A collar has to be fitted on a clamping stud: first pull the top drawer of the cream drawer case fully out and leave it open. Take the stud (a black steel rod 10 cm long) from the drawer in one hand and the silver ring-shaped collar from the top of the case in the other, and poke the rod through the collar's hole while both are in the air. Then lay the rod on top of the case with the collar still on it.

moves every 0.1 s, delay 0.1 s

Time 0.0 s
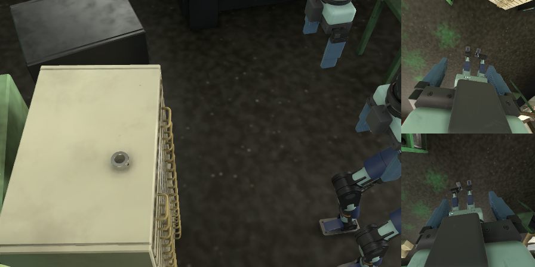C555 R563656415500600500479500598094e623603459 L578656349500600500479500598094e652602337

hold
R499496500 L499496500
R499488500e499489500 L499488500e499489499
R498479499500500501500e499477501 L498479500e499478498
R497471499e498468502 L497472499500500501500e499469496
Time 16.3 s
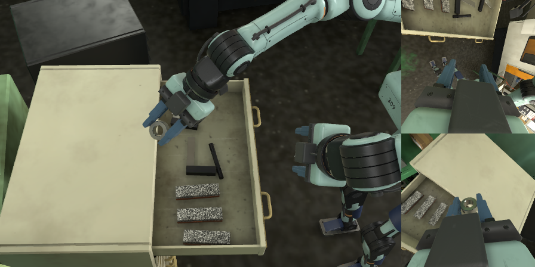C555 R480676373441577478430464562039e578629427 L544663354486577562510438578058e625602326

R542504501512484492500 L475515507515506506500
R546507500511484492500 L475516507515506506500
R549508500511483493500 L475515507515505506500
R552510499510483493500e510479520 L474516507515505505500
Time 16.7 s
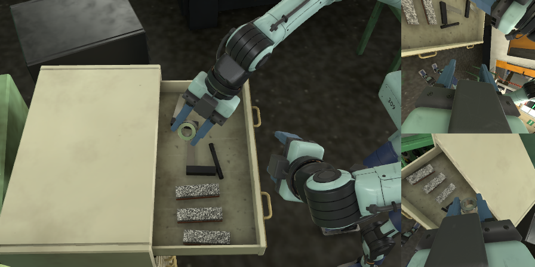C555 R497678373453586479416464541039e582619433 L535668357486563577520426564058e615614322

R554511499509482493500e510481519 L475515507514505505500
R553511499508483493500 L477514507513505505500
R549511499507485493500 L481512505511504505500
R538508499505488495500 L487509504508502503500
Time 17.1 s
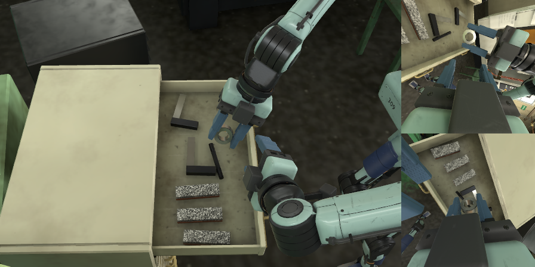C555 R516682373465591479407468518039e586612440 L526673359488548587528418549058e605629321

R526506499503492496500 L491506503505501502500
R513503500502496498500 L495502502503501501500
hold
hold
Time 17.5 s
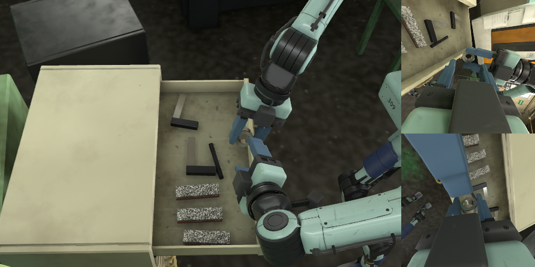C555 R523684373469593480405471510039e587610441 L524675360489543589531416545058e603634321

hold
L500504507
L499507515
L499511523
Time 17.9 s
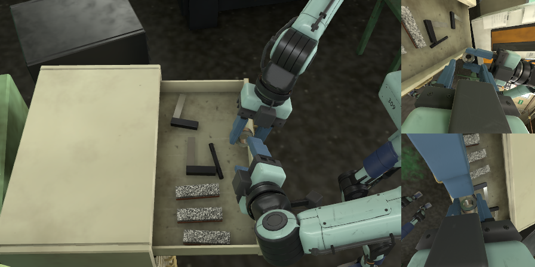C555 R523684373469593480405471510039e587611441 L524676362489543589531416545058e602634322

L499512525
L499512523
L499510519
L499509517
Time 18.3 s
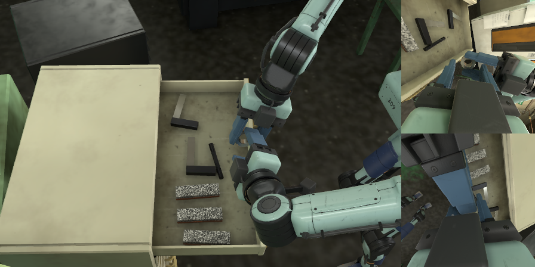C555 R523684373469593480405471510039e587611441 L523680371489543589531416545058e601634324

L499508517
L499507516
L500506513
L500504508
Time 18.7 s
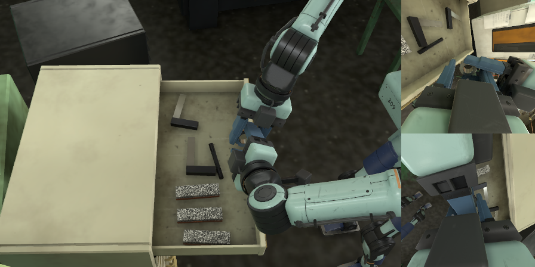C555 R523684373469593480405471510039e587611441 L523683377489543589531416545058e601634325

hold
hold
hold
L500500500500500500460
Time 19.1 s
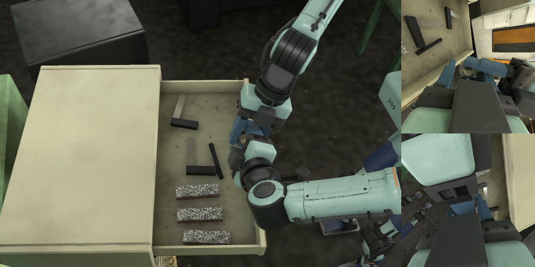C555 R523684373469593480405471510039e587611441 L523684377489543589531416545058e600634326

L500500500500500500460
L500500500500500500460
L500500499500500500490
L500500499500500500490
L500500499500500500490
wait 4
R500500500500500500517
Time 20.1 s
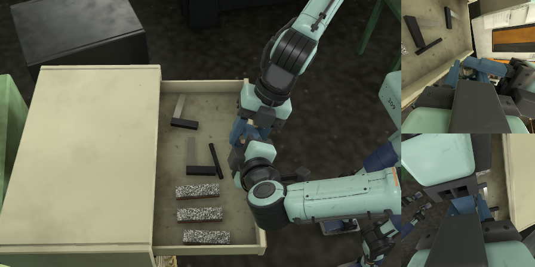C555 R523684373469593480405471510039e587611441 L523684377489543589531416544039e600634326

hold
hold
hold
R501501505
R501503515
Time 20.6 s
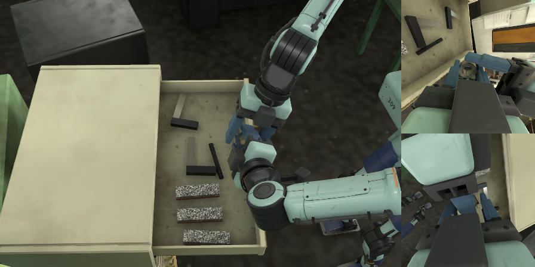C555 R523684373469593480405471510056e587610441 L523684377489543589531416545039e600634325

R500508527500499499500
R498513538500498498500 L500500501
R492519537501494495500
R484526527502489491500
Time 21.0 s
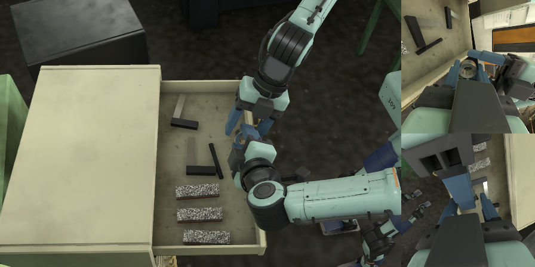C555 R522687383471593480404472509056e587610449 L523684377489543589531416545039e600634326

R478530514502486488472
R476530506503485487500
R477527502503486488500
R479524501502486488500
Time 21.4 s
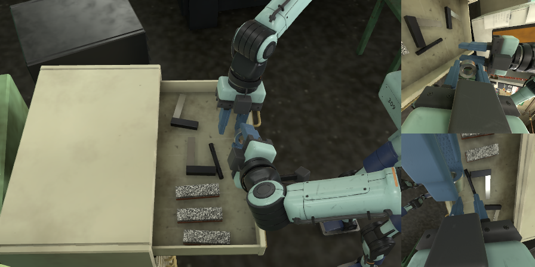C555 R514697389489597479401486491028e577626446 L523684377489543589531416545039e600634326

R482520501502488490500
R486516500501491492500
R491510499501495496500
hold
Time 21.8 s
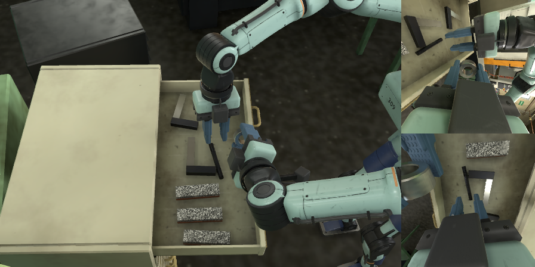C555 R508704389504598481403499477028e572643435 L523684377489543589531416545039e600634326

hold
hold
R499500501500500500500
hold
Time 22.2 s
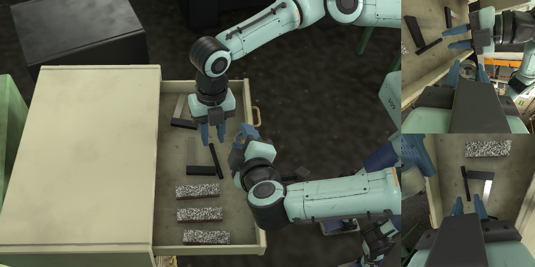C555 R508705389505598481403500476028e572643434 L523684377489543589531416545039e600634326

R500500500
hold
R500504500
R500513501
R501521502
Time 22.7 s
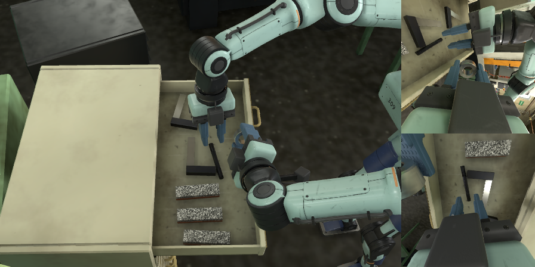C555 R508706389505598481403500476028e571644434 L523684377489543589531416545039e600634326

R501525502
R501523501
R501520500
R500514500
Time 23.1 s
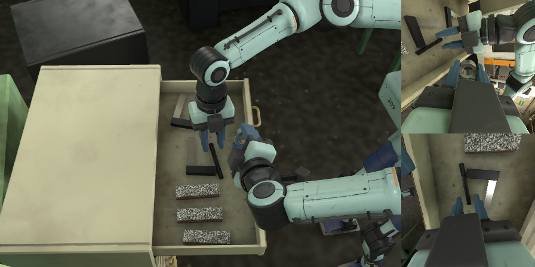C555 R508714389505598481403500476028e571647435 L523684377489543589531416545039e600634326

R500508500
hold
hold
hold
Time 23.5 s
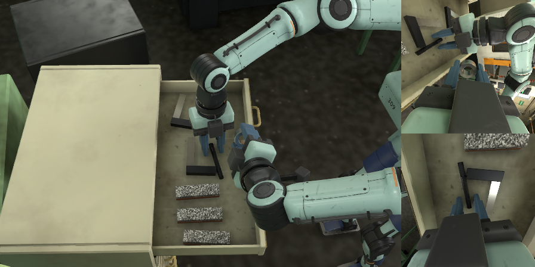C555 R508717389505598481403500476028e570648435 L523684377489543589531416545039e600634326

R500500500500500500472
hold
hold
hold
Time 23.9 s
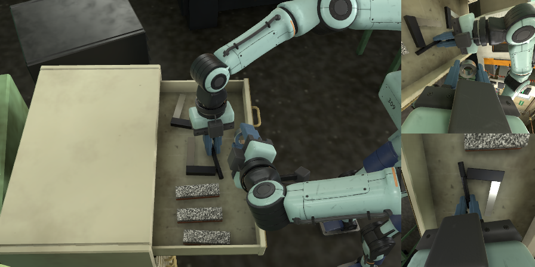C555 R508717389505598481403500476011e570648435 L523684377489543589531416545039e600634326

R500498500 L500499500
R500491500 L500497499503498499500
R500482500 L500495498506496497500
R501468501 L500492496511494495500
R501457503500500501500 L499489494514492493500
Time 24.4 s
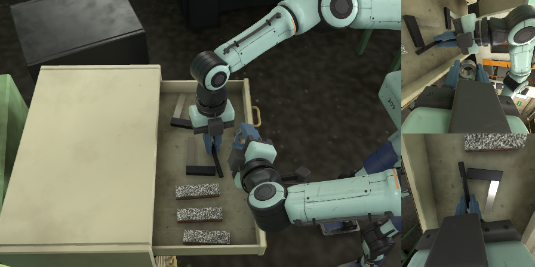C555 R508713389505598481403500476011e571645436 L523683377487539591527413541039e601634324

R503449506500499502500 L499488494516491492500
R505446509499499502500 L499487493517490492500
R507446511499499502500 L499486493517490492500
R508446511499499503500 L498486493518490492500
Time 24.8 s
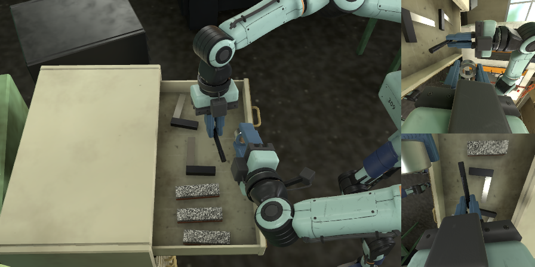C555 R509695392502598481403498475011e574633440 L522678375479522595515404525039e604636318

R511450509499499503500e512470518 L498487493517491492500
R512455506499499504500 L498489493516492492500
R511467504499499504500 L499491495512493494500
R509477502499499503500 L500494497508495496500
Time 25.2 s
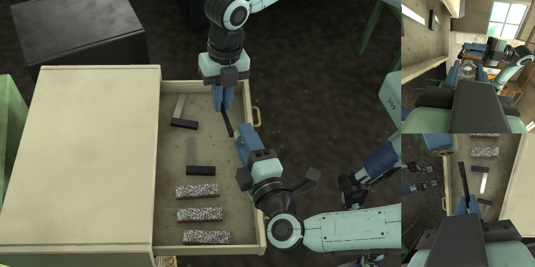C555 R513677395498598480404493474011e579622446 L522674372469504595503400505039e607638313

R506489500 L500496498504498498500
L500499499502499499500
hold
L500500500
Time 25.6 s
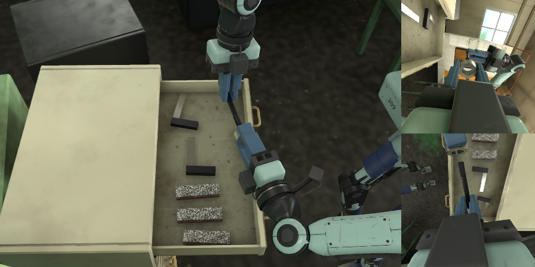C555 R515673395496598479404491473011e580620448 L522672372466500594500400500039e608638312

hold
hold
R502499494
R504499488
R505499484
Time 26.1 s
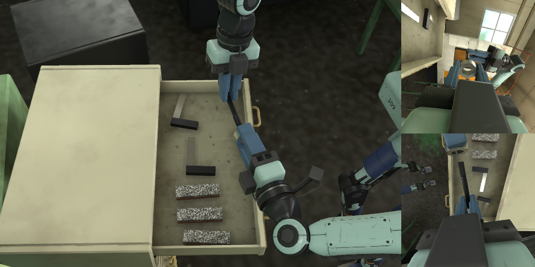C555 R515673394496598479404491473011e580620447 L522672372466500594500400500039e608638312

R505499483
R506499479
R507500475
R507500474
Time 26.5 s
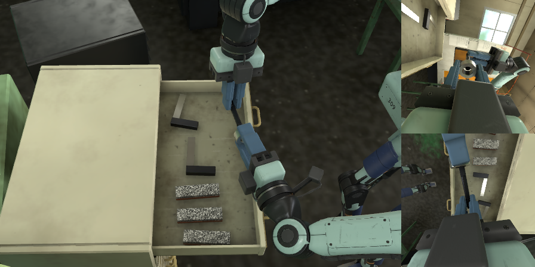C555 R517673388496598479404491473011e580620444 L522672372466500594500400500039e608638312

R506500478
R504499486
hold
hold
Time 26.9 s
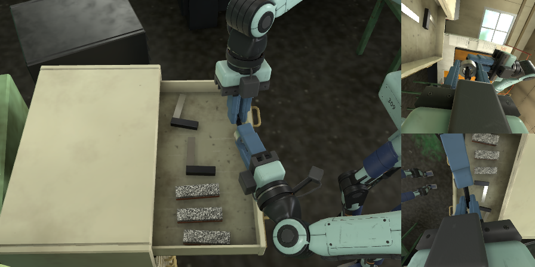C555 R519673380496598479404491473011e580620438 L522672371466500594500400500039e608638312

hold
L500500500500500500527
hold
hold
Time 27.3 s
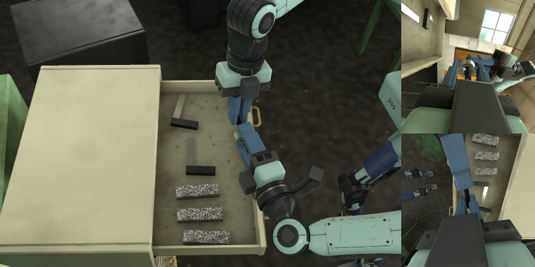C555 R519673380496598479404491473011e580620438 L522672371466500594500400500066e608638312

hold
L502500495
L505500487
L509500475
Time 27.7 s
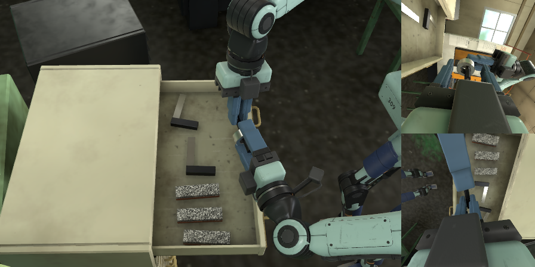C555 R519673380496598479404491473011e580620438 L522672370466500594500400500066e608637311

L512500465
R496500503499501501500 L513500463
R489500509499503504500 L511500469
R478500518498507508500 L507500481
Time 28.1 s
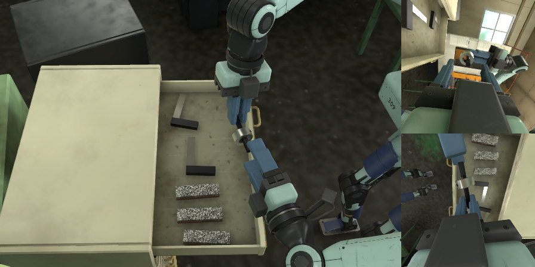C555 R519673380495598479404490474011e580620439 L526672359466500594500400500066e612637308

R468501526498511512500 L503500491
R460501532497513515500
R456501535497514517500
R453501537498514518500
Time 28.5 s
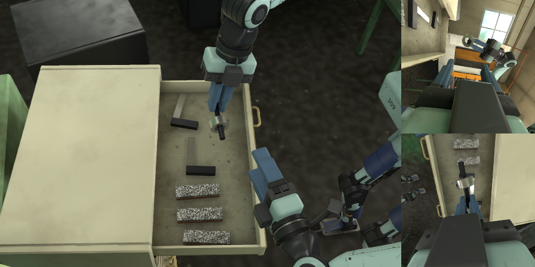C555 R504673391474594478405472490011e581618446 L527672355466500594500400500066e613637306

R451503538499514518500
R448505539499514518500
R446506539500514517500 L500500500
R446508540501514517500
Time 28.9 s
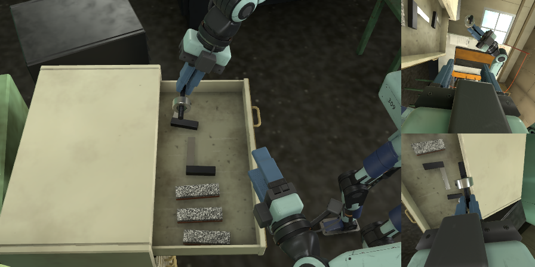C555 R485675406451586484413451507011e580620450 L527672355466500594500400500066e613637306

R445510539502514516500
R449513536502512515500
R455516531502510513500
R465521523502507510500
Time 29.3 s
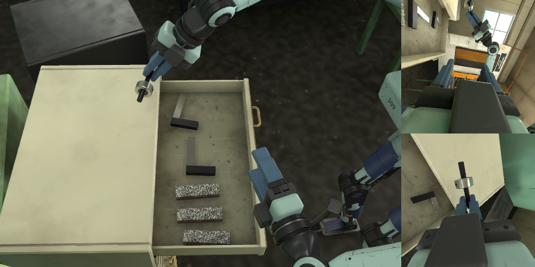C555 R467680419434575495425436518011e575629447 L527672355466500594500400500066e613637306

R475527513502505506500
R484528505
R491523501
R496515500
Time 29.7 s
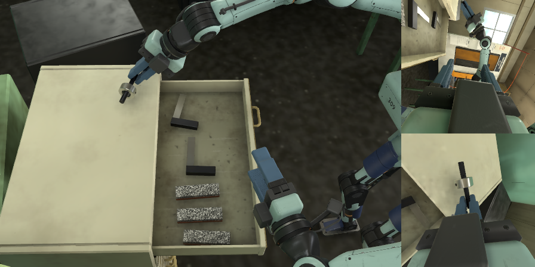C555 R459690423431572499429432520011e572640444 L527672355466500594500400500066e613637306

R499511500
R500507500
hold
hold
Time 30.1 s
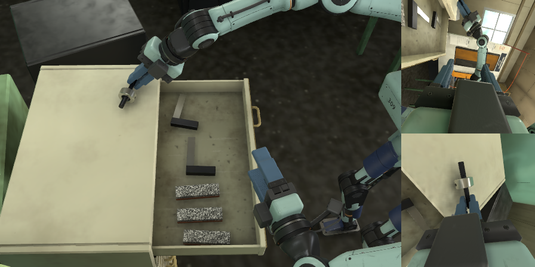C555 R459693423430572499430432520011e571641443 L527672355466500594500400500066e613637306

hold
hold
R500500499501500500510
hold
